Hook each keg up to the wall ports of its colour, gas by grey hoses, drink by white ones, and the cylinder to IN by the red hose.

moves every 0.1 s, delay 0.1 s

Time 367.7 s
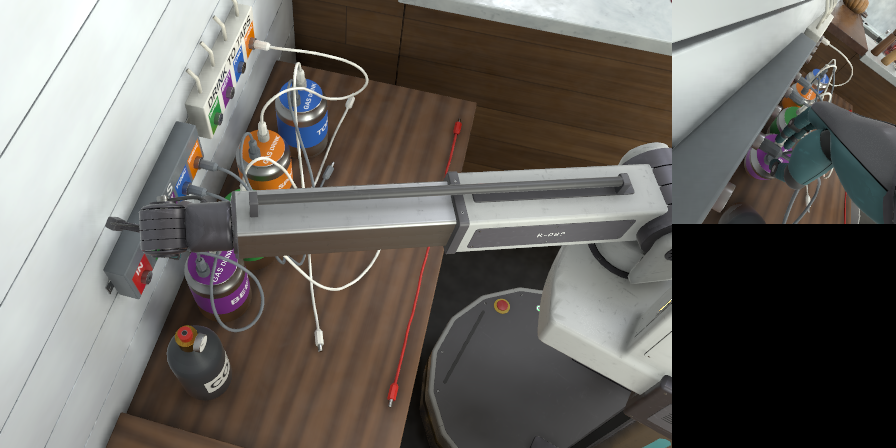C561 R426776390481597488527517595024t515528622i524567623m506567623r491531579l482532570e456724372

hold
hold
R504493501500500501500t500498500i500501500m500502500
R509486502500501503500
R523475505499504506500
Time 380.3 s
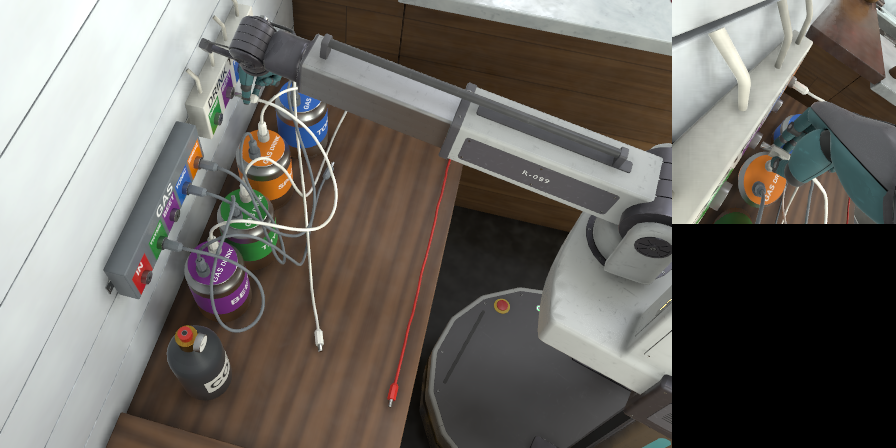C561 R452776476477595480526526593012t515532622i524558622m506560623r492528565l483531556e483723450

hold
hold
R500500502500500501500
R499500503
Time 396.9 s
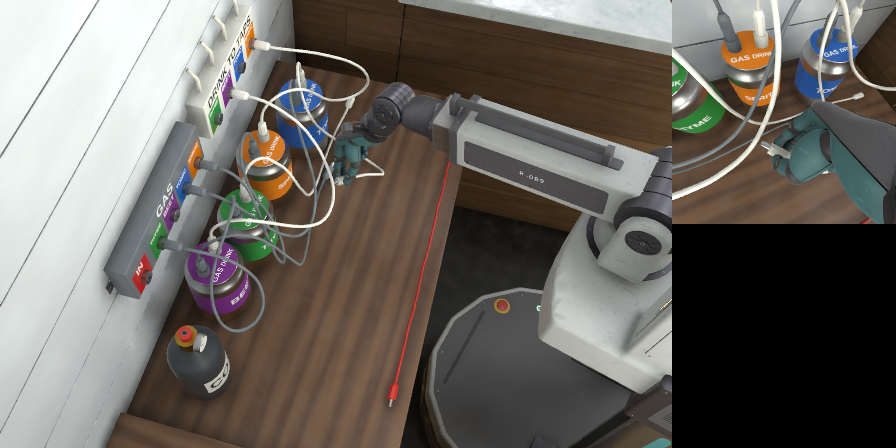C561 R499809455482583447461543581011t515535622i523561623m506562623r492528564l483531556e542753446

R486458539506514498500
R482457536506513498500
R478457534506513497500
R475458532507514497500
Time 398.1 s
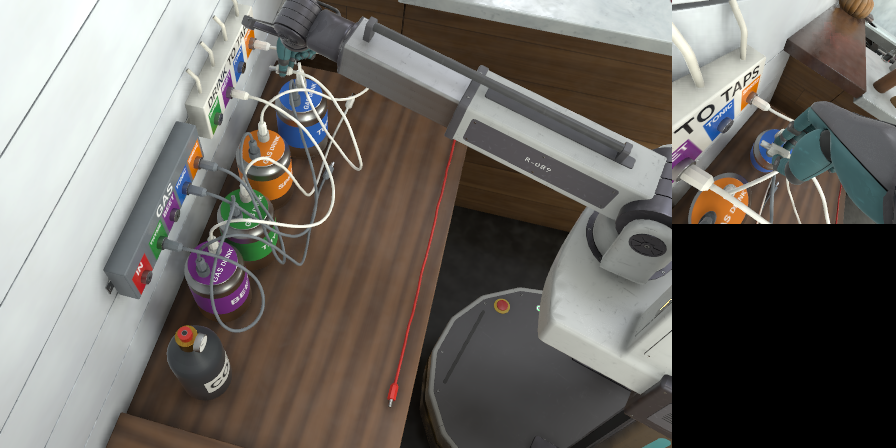C561 R468771490477597488525518595011t515535622i523561623m506562623r492528564l483531556e498721457

R499501501t503519492m500491496r500501498
Rt503514495i499491498m500493497
hold
R500500501500500500500
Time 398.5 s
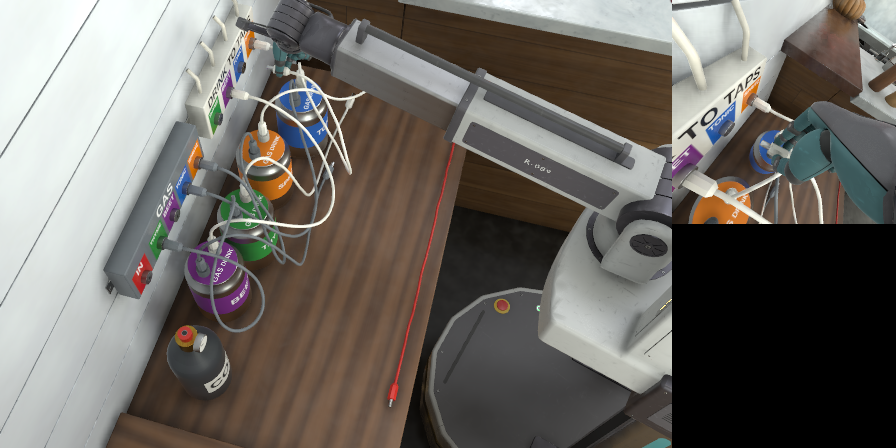C561 R468772490477597489526517595012t515535622i524561623m507562623r492529564l483531556e497721457

Rt502515494
hold
hold
hold
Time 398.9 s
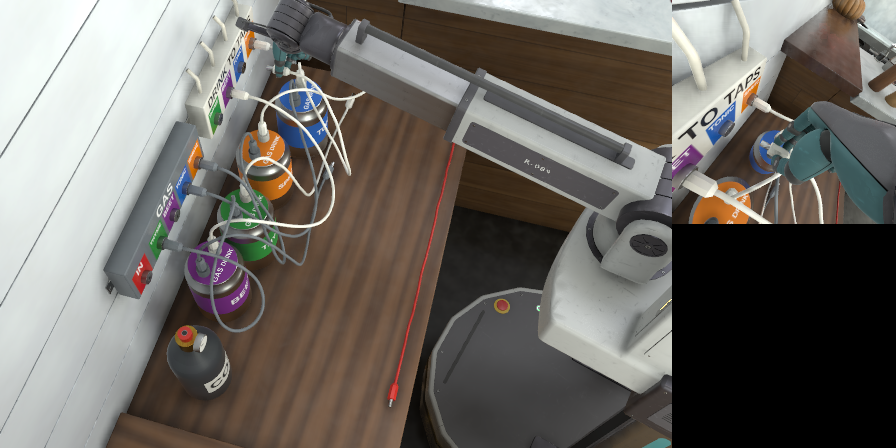C561 R468772490477597489526517595012t515534622i524561623m507562623r492529563l483531556e497721457

hold
hold
hold
hold
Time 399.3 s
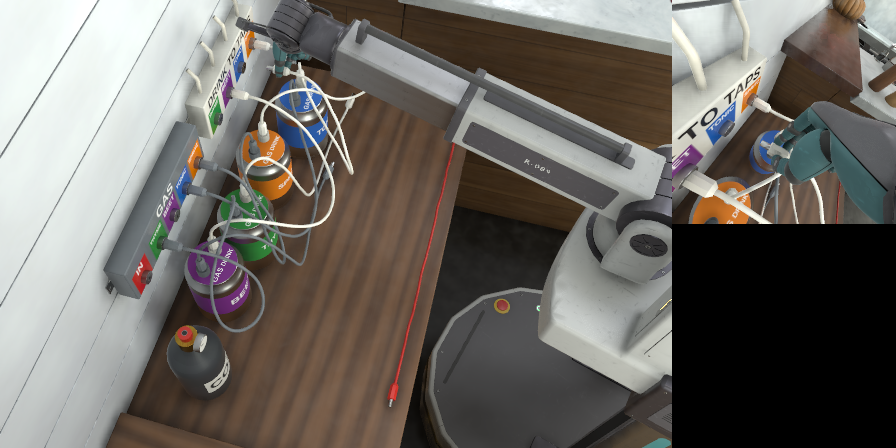C561 R468772490477597489526517595012t515534622i524561623m507562623r492529563l483531556e497721457

R492504502
R484508504500501499500
R478509506
R477507506499501499500
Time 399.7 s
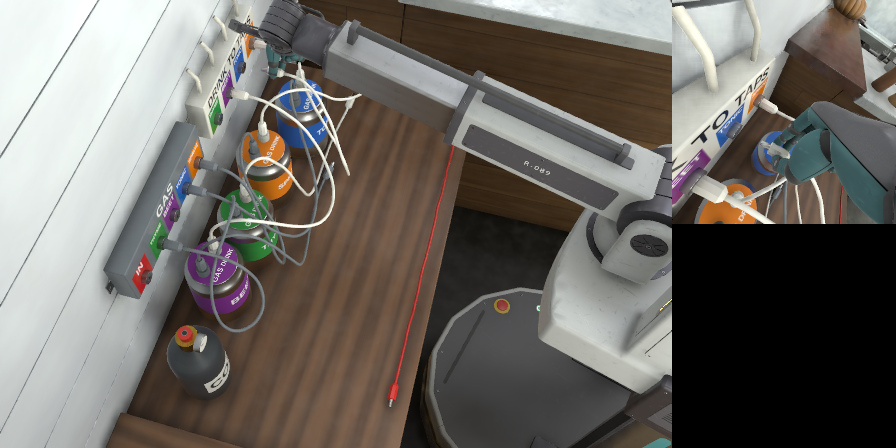C561 R462774491478597489527517595012t515534622i524561623m507562623r492529563l483531556e491723458

R483504505t502518493i498491498
R490502503t502520492i498490497m499492497
R496500502t503522491i498488497m499491496
Rt502515494i499491498m499494498
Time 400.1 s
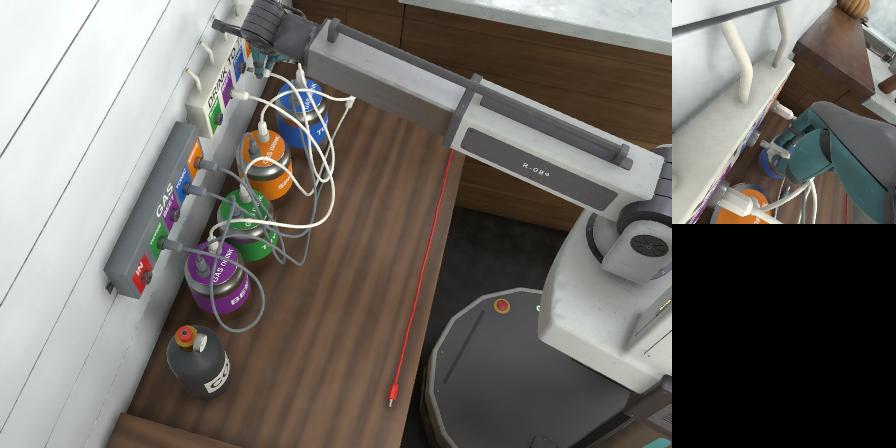C561 R457775492479597488528518594012t515535622i523561623m506562623r492529563l483531556e486724460

hold
hold
hold
hold
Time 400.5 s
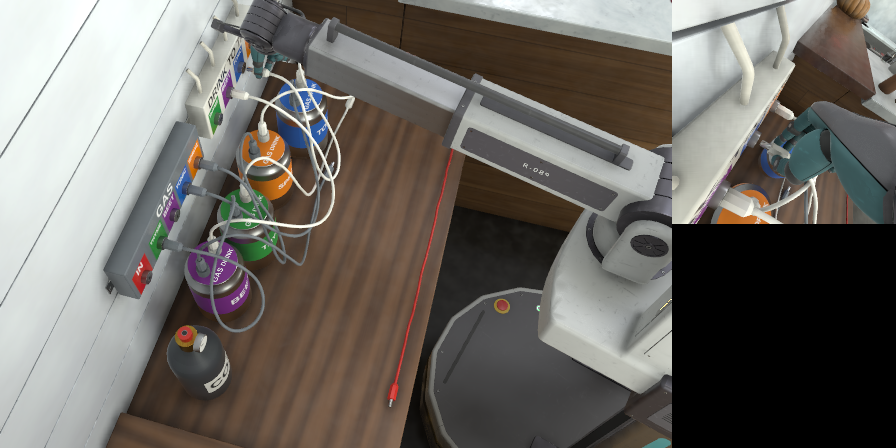C561 R457775492478597488528518594012t515535622i524561623m506562623r492529563l483531556e486724460

hold
hold
hold
hold
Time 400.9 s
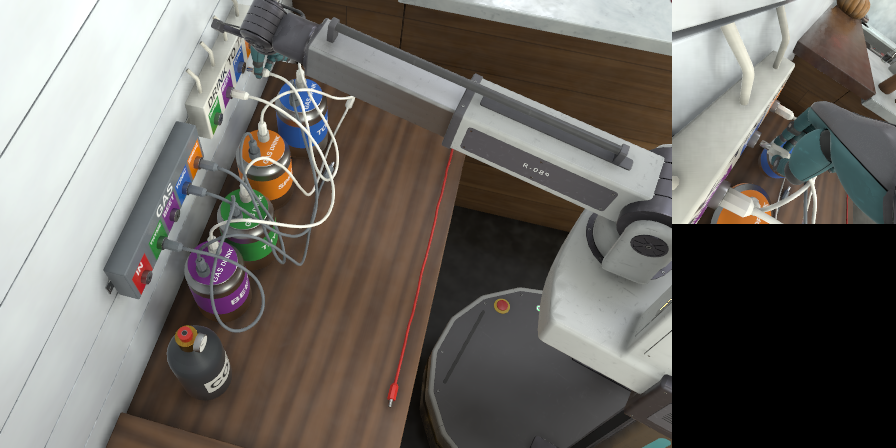C561 R457775492478597488528518594012t515535622i524561623m506562623r492529563l483531556e486724460

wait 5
R499500501500499500500
R498499502
R497499502500499500500
R496500502
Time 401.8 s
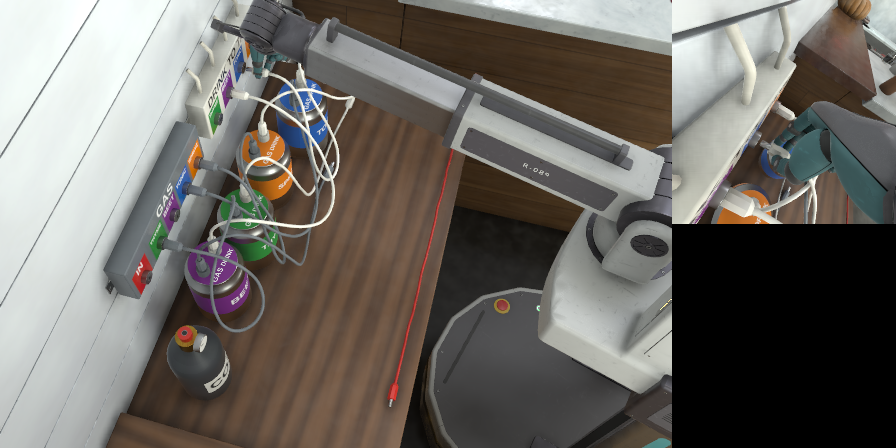C561 R456775493479597488527518595012t515535622i524561623m506562623r492529563l483531556e485724460

R495500502
R495500502
hold
hold
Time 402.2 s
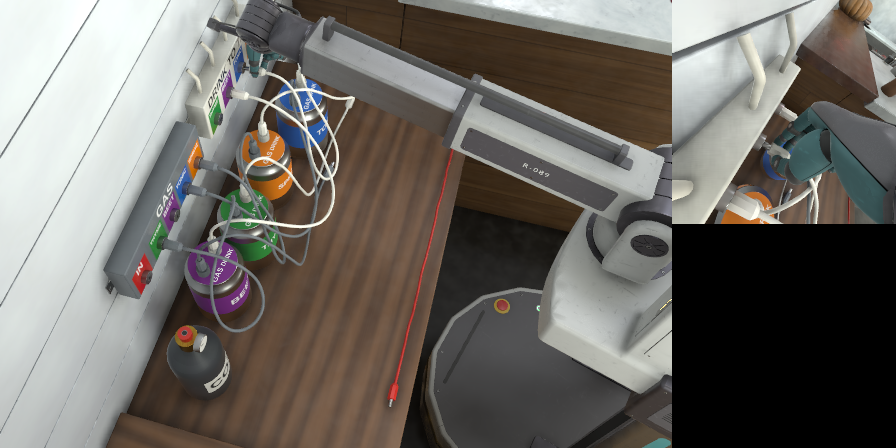C561 R455775493479597488527518595012t514535622i524561623m506562623r492529563l483531556e484724461

Rt503517493i498491498m500493497
Rt503520492i498489497m500491496
R499500501t504522491i498488497m500490496
R497500502500501501500
R494500502500502501500
R492501501
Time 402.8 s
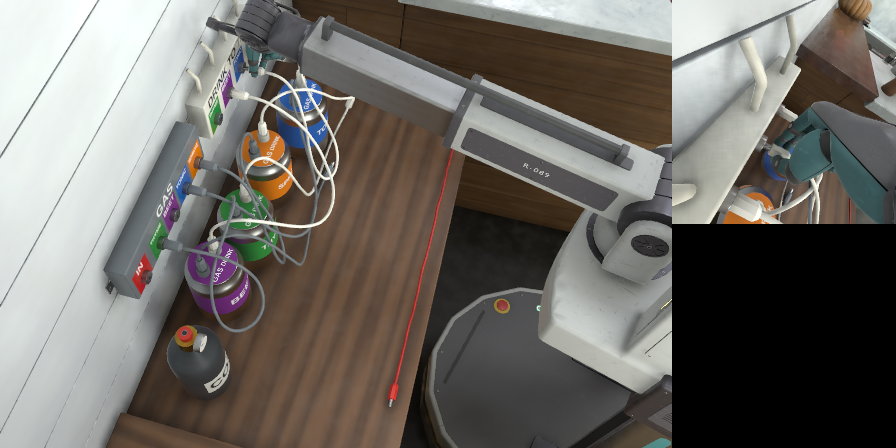C561 R454775493478597488528518594011t513535622i523560622m506561623r492529563l483531556e483724461

R492501501
R494501501
hold
hold
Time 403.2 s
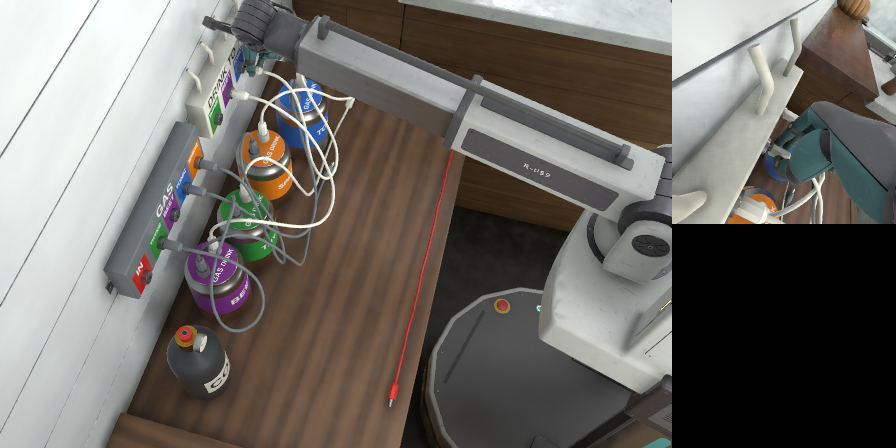C561 R453775493478597489529518594011t513535622i523560622m506562623r492529563l483531556e481724461

R498501501t505516494i499491498m500493497r500500499
R501500502t502506498i500497499m500498499r500500499
R501500502t499500500i500501500m500501500r499500500l499500500
R502501501t499500500r499500500l500500499
R508502498500499500500t499500500i500501500m500501500r500500499l501500500
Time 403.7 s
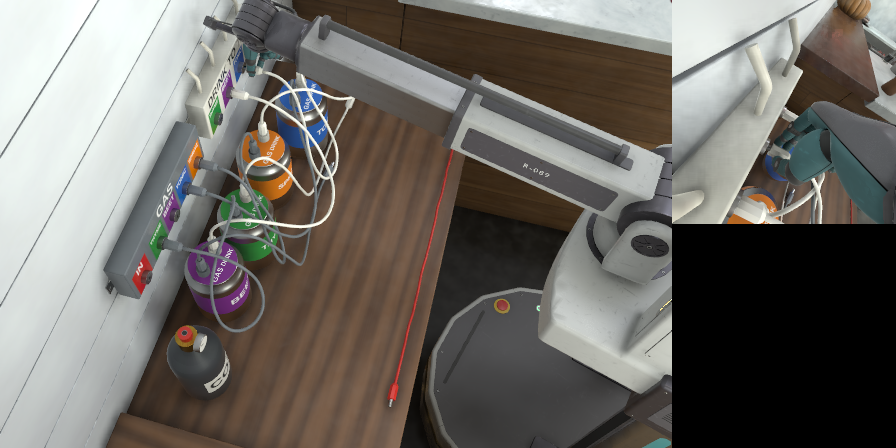C561 R453775494477597489528518594014t513533622i523561623m506563623r492529564l482531556e482724461

R513503497t500500499i500501500m500501500r501500500l501500500
R510502498500499501500t500498499i500503500m500503500
Rt500497499i500504500
Rt500497500i500502500r500500501l500500501
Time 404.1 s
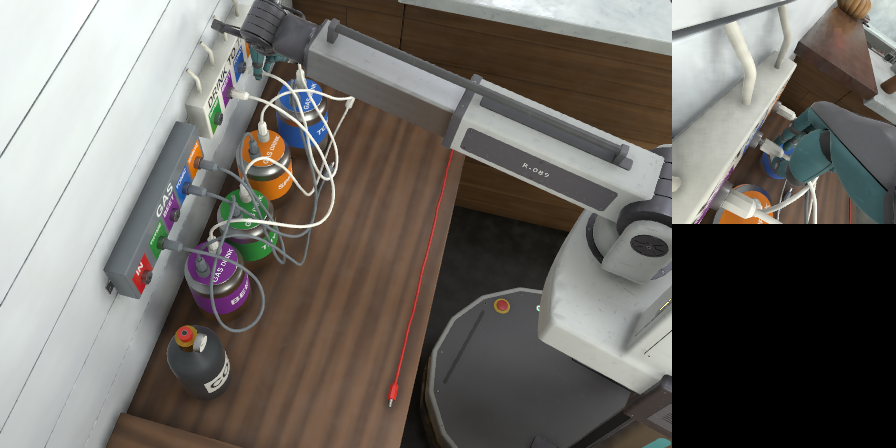C561 R457776492477597488527518595018t513532621i523564623m506565623r493529564l483531556e487725460

Rt501498500i500501500r499501507l500500506
Rt502499501r499500506l500500510
Rr499499507l500501510
R501501500r499501507l500501505
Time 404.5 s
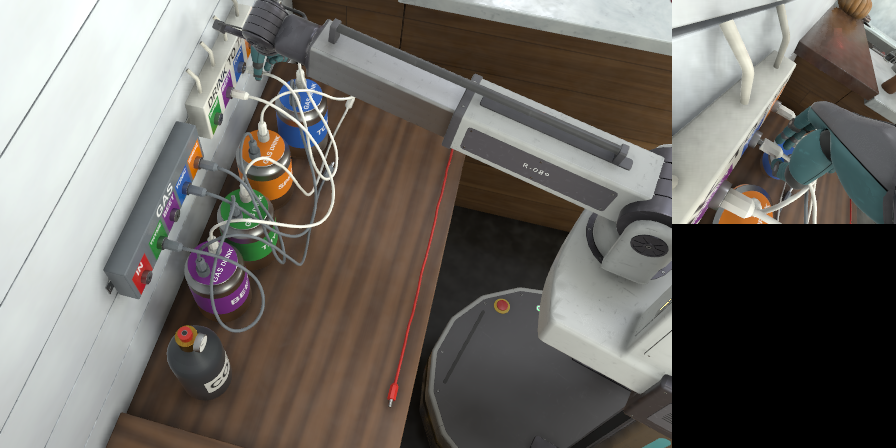C561 R457776492477597488527518595022t514529622i523565623m506566623r492529570l483531563e486725460

R501502500r499502505l500502504
R500501501i501500500r500502504l500501502
Rr500501502l500501502
Rl500500502
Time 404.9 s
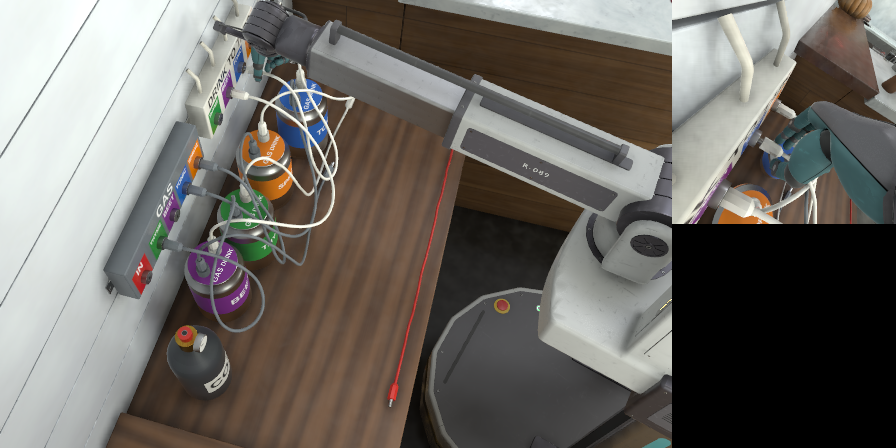C561 R457776492477597488527518595022t515529622i524565623m506566623r491531577l482533567e487725460

Rt500503500i500499500m500497500l500500503
Rt500506500i500496500m500494500
hold
Rt500506500i500496500m500494500
Rt501500499i500496499m500494499
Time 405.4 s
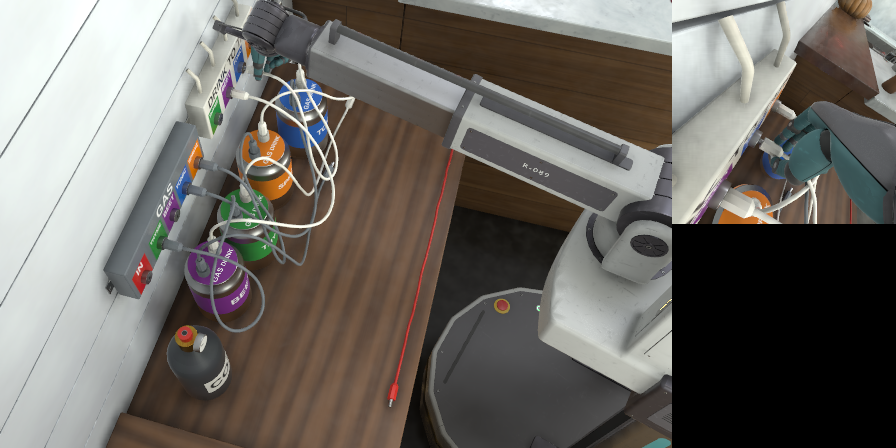C561 R457776492477597488527518595014t514533623i524562623m506560623r491531578l482532570e487725460

Ri499500500m500494500
Rm500494500
Ri500502501m500495500
Rt501509498i500498500m499496498
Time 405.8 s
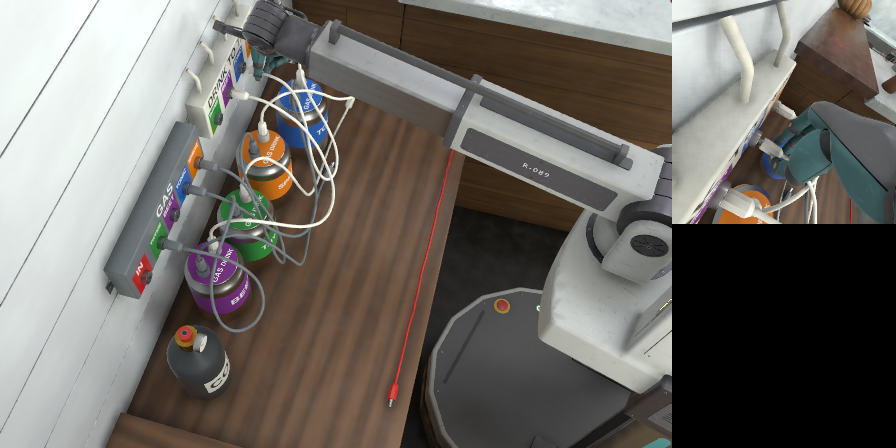C561 R457776492477597488527518595013t515531622i523562623m507554624r491531578l482532570e487725460

Rt502522492i499490497m499490494r500499497l501499498
Rt503526490i498488497m499488493r500499496l501499496
Rt504527489i498489497m499487493r500499496l502499496
Rt505531486i498487496m497485492r500499496l502499496
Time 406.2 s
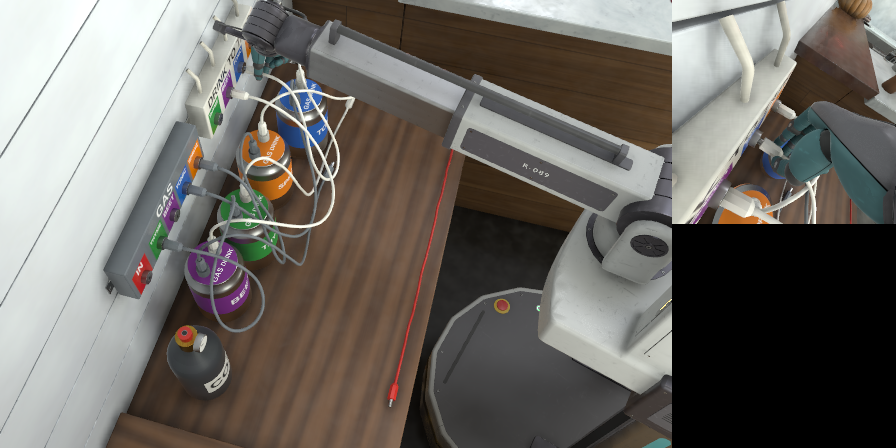C561 R457776492477597488527518595008t514533622i523559622m508553623r492530576l483531567e487725460

Rt505536481i497484494m495482490r500499496l501500496
Rt506540477i497481493m495479488r500499496l501499496
Rt508543473i496478491m495477486r500499496l501499496
Rt509545470i496477490m496475484r500499496l501500496
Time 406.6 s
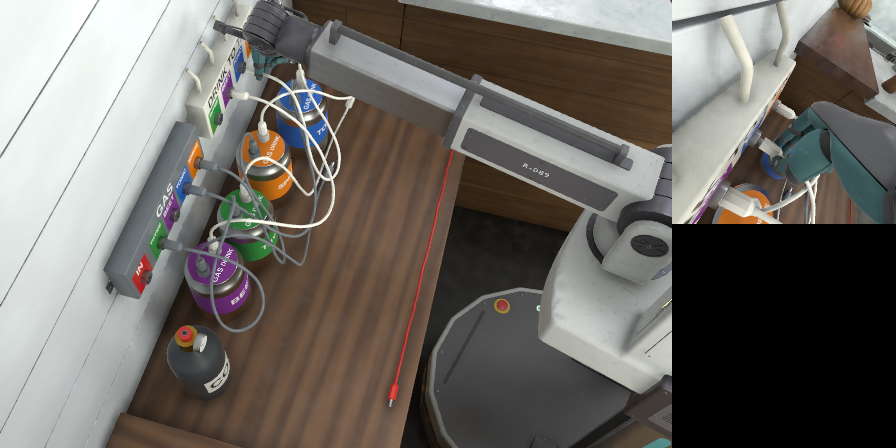C561 R457776492477597488527518595006t514535622i524559622m507553623r492529571l484531562e487725460

R498499502t510547468i494475489m496474483r500499496
R496499502m496473483r500499496
R495499502r500500496l500500499
R493499503l500500499
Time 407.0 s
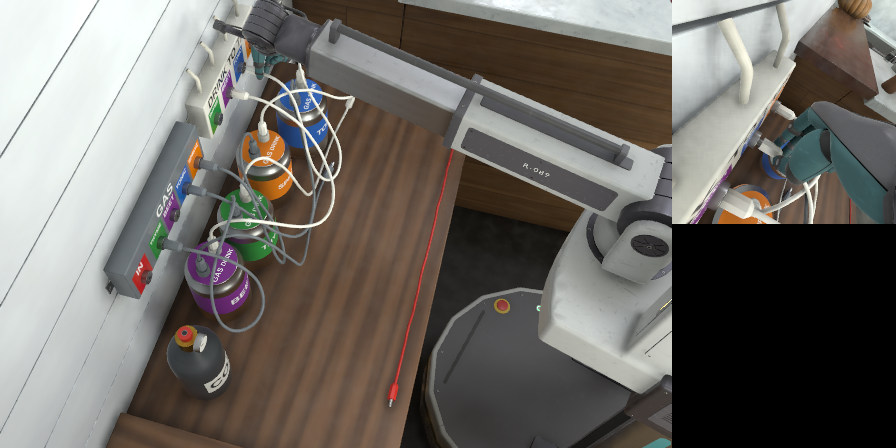C561 R457776492477597488527518595005t513535622i523558622m506551623r492528568l484531558e486725460

R491499504
R489500504
R490500503500500500500i496475489r500500497
R489499504
